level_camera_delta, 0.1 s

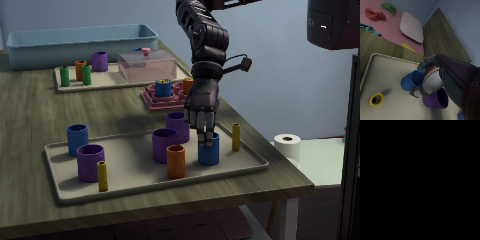R 51 413 1034, 0 100 0, -23 0 -97, 50, tips 12 8 105, 20 72 106, 5 69 105, -9 34 56, -18 33 50. Base. Camera 475, -1 34 94, 100 2 0

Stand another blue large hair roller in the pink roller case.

R500502500500500500493t500504500i500497500m500495500l499500499 B500500500
